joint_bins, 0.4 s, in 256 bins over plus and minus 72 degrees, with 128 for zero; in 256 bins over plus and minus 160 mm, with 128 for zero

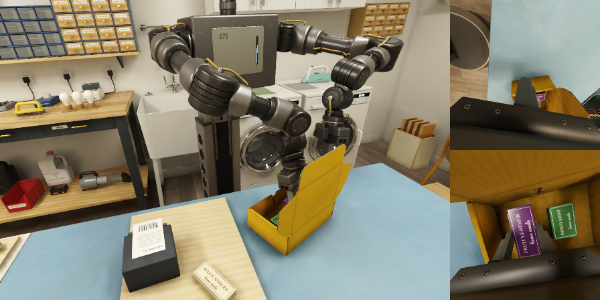R joints 78 2 -111 82 -60 -24 -23, 535 -15 806, 27 6 -96, 21 -98 0, 44. L joints 80 30 -97 112 -70 -18 71, 478 141 892, 13 -19 -97, 98 -13 15, 0. Torso joints 783. Base. Camera 963 -462 1304, -81 37 -45, 44 90 -5

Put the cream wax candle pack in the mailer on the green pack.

127 128 128 126 129 128 127 132 128 128 128 128 128 128 128 0 128 128 128 128
